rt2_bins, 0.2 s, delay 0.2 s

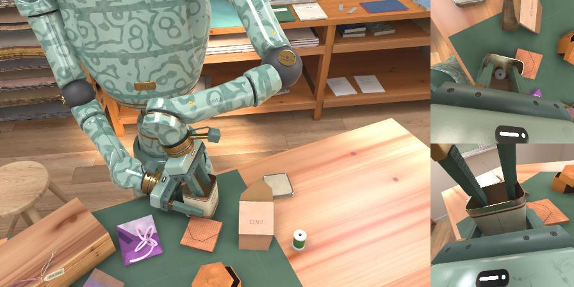R 432 141 39, 35 92 -17, 93 -36 -1, 76. L 431 141 83, 12 31 -94, 94 -35 1, 36. Camera 1002 176 727, -75 0 -67, 6 100 -6

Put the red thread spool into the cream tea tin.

0 128 128 128 128 129 128 1 126 122 154 138 123 128 171
